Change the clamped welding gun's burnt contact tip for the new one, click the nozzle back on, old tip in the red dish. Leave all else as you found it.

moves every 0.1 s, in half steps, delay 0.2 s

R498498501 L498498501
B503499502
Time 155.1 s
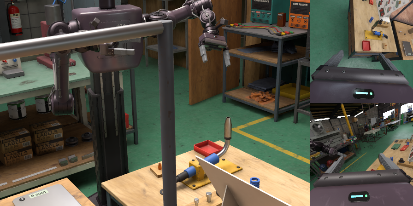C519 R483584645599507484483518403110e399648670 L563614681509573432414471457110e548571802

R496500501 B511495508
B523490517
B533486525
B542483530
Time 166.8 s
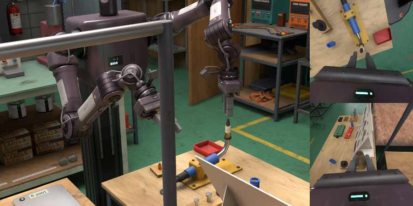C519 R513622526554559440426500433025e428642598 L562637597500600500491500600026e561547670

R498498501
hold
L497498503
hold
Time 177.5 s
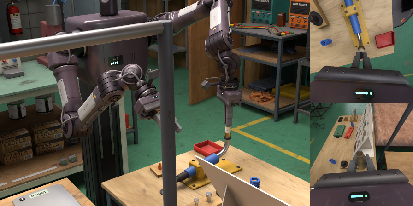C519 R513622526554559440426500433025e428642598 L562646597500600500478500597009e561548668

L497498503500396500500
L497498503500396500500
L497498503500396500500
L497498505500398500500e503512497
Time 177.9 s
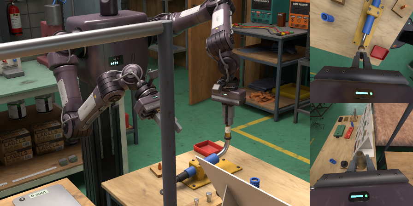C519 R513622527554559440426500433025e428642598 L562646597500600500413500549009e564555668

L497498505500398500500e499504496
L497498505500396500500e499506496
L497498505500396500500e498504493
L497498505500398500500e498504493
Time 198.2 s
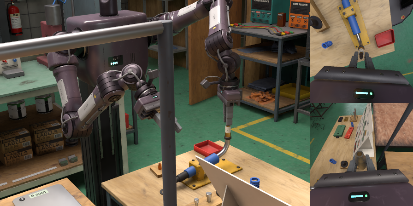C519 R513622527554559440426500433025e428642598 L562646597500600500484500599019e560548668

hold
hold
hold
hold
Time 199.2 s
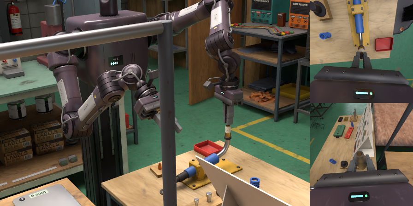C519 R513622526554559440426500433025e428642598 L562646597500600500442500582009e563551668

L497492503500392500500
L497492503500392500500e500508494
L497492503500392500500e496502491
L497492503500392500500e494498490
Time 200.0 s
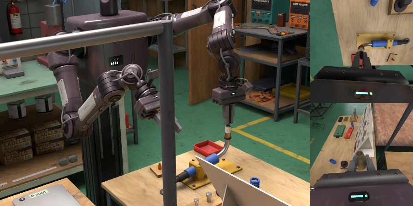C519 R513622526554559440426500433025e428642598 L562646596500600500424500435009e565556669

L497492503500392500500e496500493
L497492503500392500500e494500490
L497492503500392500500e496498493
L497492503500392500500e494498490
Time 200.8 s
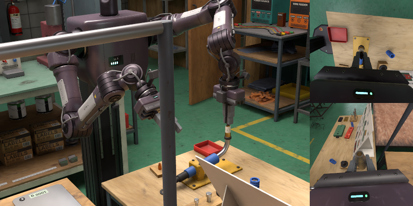C519 R513622527554559440426500433025e428642598 L562646597500600500572500430009e565555669

L497492503500392500500e496502493
L497492503500392500500e496500493
L498492501500400500500e498504493
L497494503500440500500
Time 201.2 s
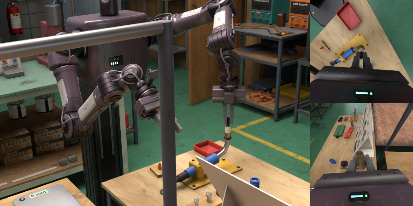C519 R513622526554559440426500433025e428642598 L562646597500600500600500506009e565555669

L499502504500480500500
hold
hold
hold
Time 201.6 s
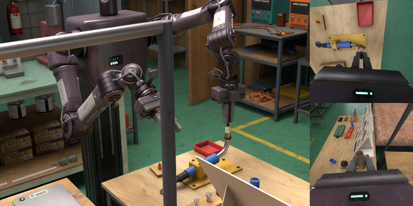C519 R513622527554559440426500433025e428642598 L562645597500600500590500543009e565556669

hold
L497480503e491484496
L498464506500504500500e487468501
L507468514497520497500e496472515
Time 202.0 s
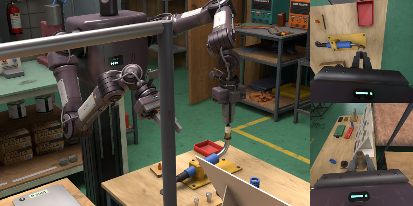C519 R513622527554559440426500433025e428642598 L562645597500600500590500543009e565555669

L514484524491538494500e510484534
L523494537489560489500e523494556
L528502545486578484500
L519514544487584480500
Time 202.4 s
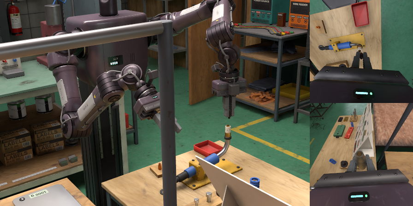C519 R513622526554559440426500433025e428642598 L564639600503600495597498522009e567550678

L504524540490586477500
L487536532491586473500e522526551
L476544527492584469500e526550544
L472546526495584465500e522550535
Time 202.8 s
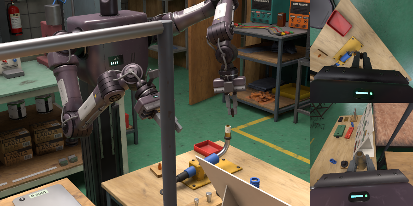C519 R513622527554559440426500433025e428642598 L567643609512597481589481459009e572552693

L472546526497584464500e519550536
L472546528498582460500e515548531
L472546528499580456500e511548528
L472544526502578455500e509550527
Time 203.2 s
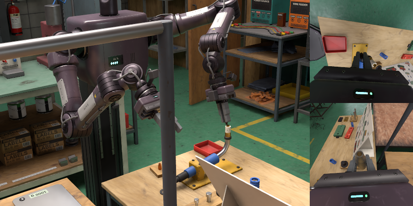C519 R513622527554559440426500433025e428642598 L562654615520592467540461417009e576564702

L472544526502574453500e507558535
L475542524505570452500e504552532
L477538523505564452500
L478536521506558454500
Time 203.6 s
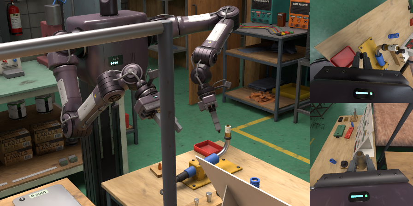C519 R513622527554559440426500433025e428642598 L556665621528584454473461412009e578575709

L478532519507550458500
L479530517507548458500
L481526516506542462500e502506494
L484520514504534468500e503524497
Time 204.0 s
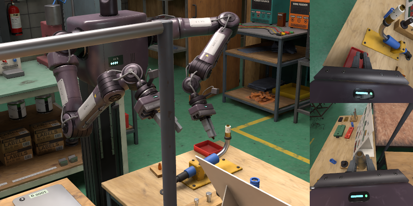C519 R513622527554559440426500433025e428642597 L551673625534576445429482432009e578579712

L492510508501522480500e501524504
L499502504500508492500e499510502
Re500500500
L496498499
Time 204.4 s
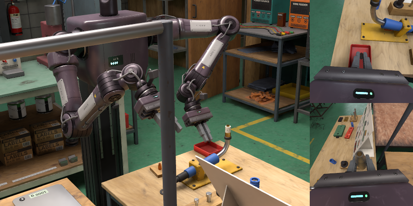C519 R513622527554559440426500433025e427642597 L549677628536571440415499448009e578583713

hold
hold
hold
L498514499e500514494
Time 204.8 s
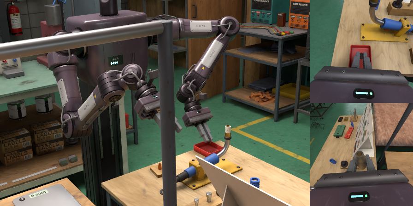C519 R513622527554559440426500433025e428642598 L549677627536571440415500448009e578583713

L501530498499502498500e499528489
L502532501e499526487
L502524501e499516487
L498516499e499518496
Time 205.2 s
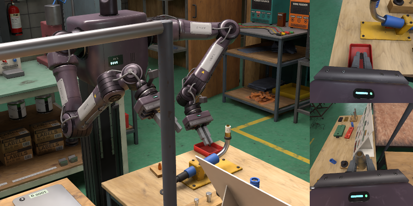C519 R513622527554559440426500433025e428642598 L550682627537570439414500449009e578587711

L498512501500500500514e498516499
hold
hold
hold
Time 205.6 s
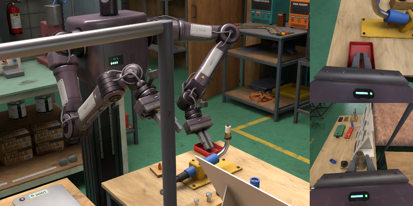C519 R513622527554559440426500433025e427641598 L550685627537570439414500449013e577590710

L497496503
L494476507e497504536
L489456510e491504558
Re497498497 L479460503505500503500e494502540
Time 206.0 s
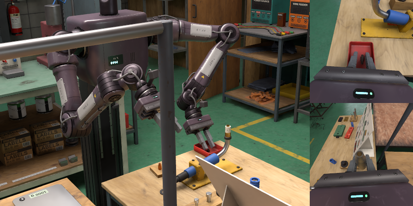C519 R513622526554559440426500433025e428642598 L550683627537571439414500449023e577590713

L470474490509500504503
L467482483511502505500
L468486479513502506500
L468494479515502506500
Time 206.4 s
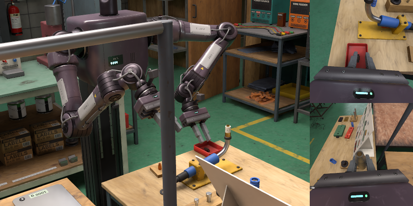C519 R513622527554559440426500433025e428642598 L544676625534575443414500449023e576591716

L466500479515502506500e500528415
L464502478515502506500e497516402
L458502472518502509500e489502385
L445502459524502512500e475496367
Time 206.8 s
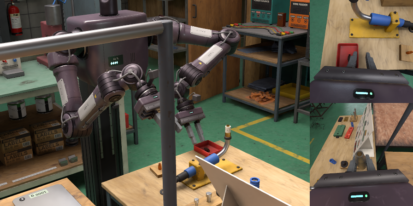C519 R513622527554559440426500433025e428642598 L537675620529582450413501451026e576596699

L433502449529502514500e461484357
L427502448531502514500e450458361
L427500448531504514500e442440375
L427498448531504514500e437444392
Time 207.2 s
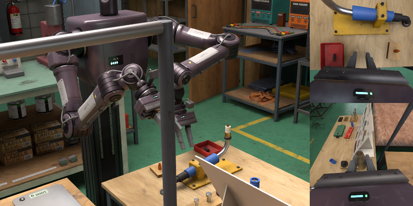C519 R513622526554559440426500433025e428642598 L523676609519593468412502453026e569591670

L426498450529504516500e429448407
L428498450526506517500e429468423
L436498454525506515500
L450498468520504511500
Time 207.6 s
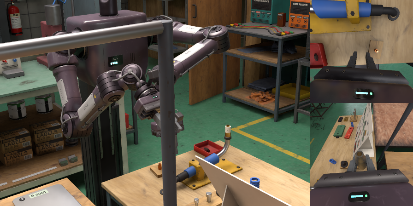C519 R513622526554559440426500433025e428642598 L507676597507599489410502456026e554580648

L466498481512502509500e465498470
L486498492e483492485
L498498499
hold
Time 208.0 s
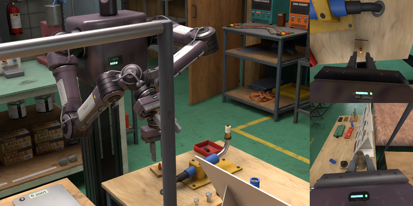C519 R513622526554559440426500433025e428642598 L499676591500600500409500458026e545580642

hold
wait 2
L503500503
hold
hold
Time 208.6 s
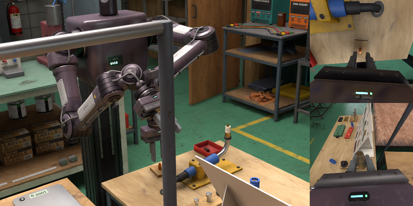C519 R513622526554559440426500433025e428642598 L499676591500600500409500458026e545580642

hold
L501516504
L503532505
L503536505
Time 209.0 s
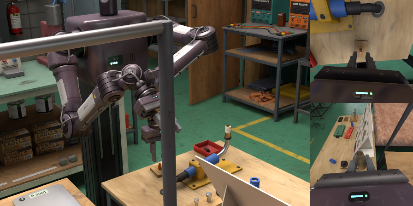C519 R513622526554559440426500433025e428642598 L500677591500600500409500458026e545581642

L503532503500500500500
L501522502
L499512504500500500473
hold
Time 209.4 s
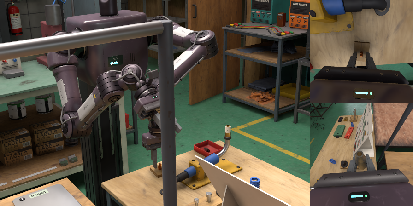C519 R513622526554559440426500433025e428642598 L500685591500600500409500458026e545585641

hold
L501498502
hold
hold
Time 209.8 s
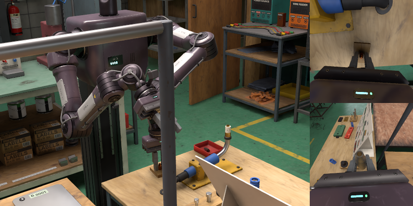C519 R513622526554559440426500433025e428642598 L500686591500600500409500458010e545585641

L499496502
L499482502
L501466502500498500500
L509460504500486500500
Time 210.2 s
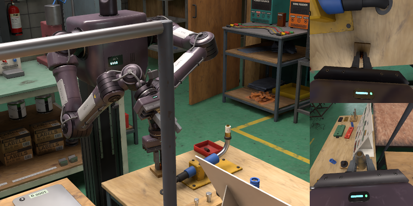C519 R513622526554559440426500433025e428642598 L500684591500600500409500458009e545584641

L517460505500468500500e513470507
L534452505500444500500e515452512
L545444508500424500500e523450521
L552438507500414500500e528448528
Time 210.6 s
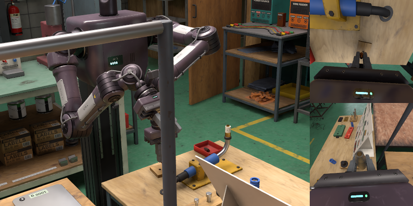C519 R513622526554559440426500433025e427642598 L505675591500600500423500437009e548577644

L554436508500410500500e521444528
L554434508500406500500e521450530
L554436508500406500500e517456529
L556440507500408500500e513452530
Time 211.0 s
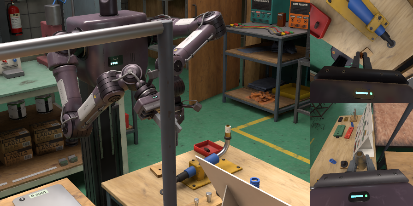C519 R513622526554559440426500433025e428642598 L516661593500600500481500402009e554565651

L558442507500408500500e510452532
L562448508500406500500e511464530
L566454509500406500500e511470530
L570462508500406500500e511480528
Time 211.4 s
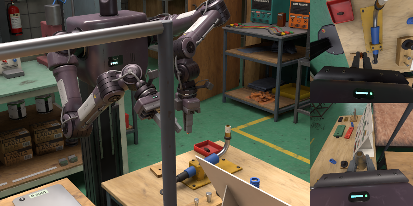C519 R513622526554559440426500433025e428642598 L530648594500600500550500414009e558555659

L572470509500408500500e508482523
L577476508500408500500e511492521
L578480508500408500500e514502518
L577484508500410500500e509498515
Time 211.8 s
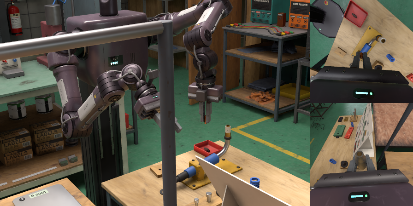C519 R513622527554559440426500433025e428642598 L546641595500600500595500469009e561551666

L572490509500414500500e506500510
L546504506501430498500
L521516506501448498500
L506512502498472499500
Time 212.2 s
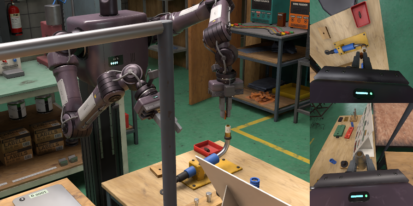C519 R513622527554559440426500433025e428642598 L561640597500600500595500531009e563551669

L499504502
hold
hold
hold
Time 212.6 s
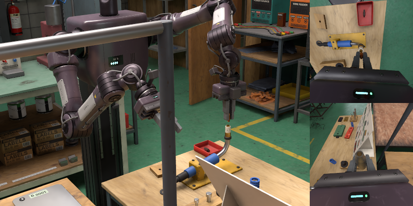C519 R513622527554559440426500433025e428642598 L562642597500600500590500543009e564553670

hold
L496498501
hold
hold
hold
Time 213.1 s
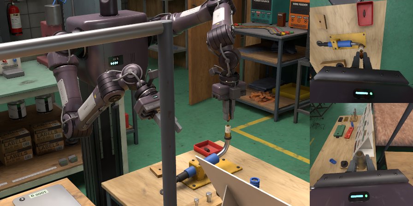C519 R513622527554559440426500433025e428642598 L562642596500600500590500543009e564553669

L498506501
L498514501
L499514502
L499510502
L499510504
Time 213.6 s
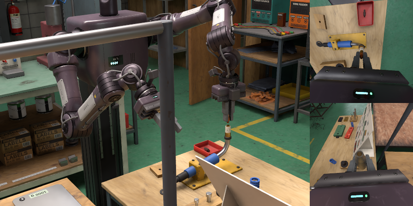C519 R513622527554559440426500433025e428642598 L562644596500600500591500543009e564555669

L497508503502504501500
L498504501502526501500
L498502501500554500500
L498502501500580500500e486482490
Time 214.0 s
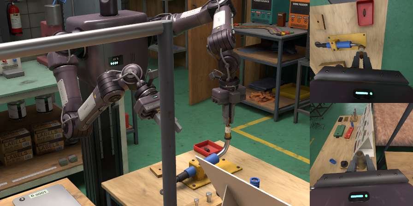C519 R513622527554559440426500433025e428642598 L562646596500600500592500539009e564555668

L498502501500596500500
L498502501500604500500
L498502501500604500500e492496492
L498502501500604500500e498504493
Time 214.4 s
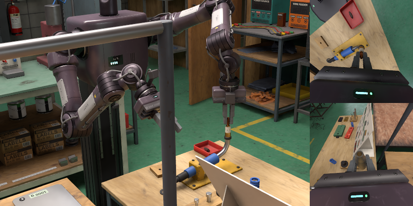C519 R513622527554559440426500433025e428642598 L562646596500600500597500477009e562551668

L498502501500604500500
L498502501500604500500e498502493
L498502501500604500500
L498502501500606500500e500508494
